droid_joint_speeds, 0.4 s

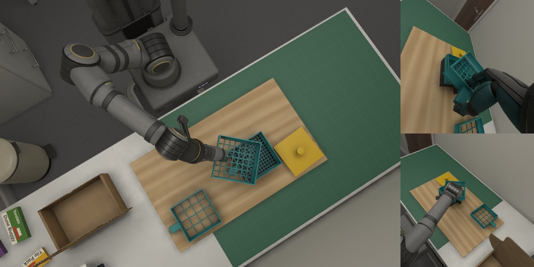R joints -84 -49 -71 112 -31 57 -31, 430 -16 184, 1 -5 -100, 66 75 -4, 36, tips 13 12 104, 18 61 105, 4 61 106. Torso joints 478. Base. Camera 464 -72 1045, -12 7 -99, 52 86 0

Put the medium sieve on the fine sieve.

[-1.03, -0.29, -0.43, -0.84, -0.04, 0.57, -0.88, 0.74, 0.000, 0.000, 0.000, 0.000, 0.000, 0.000, 0.001, -0.001, -0.003, -0.001, 0.000, 0.000, 0.000]
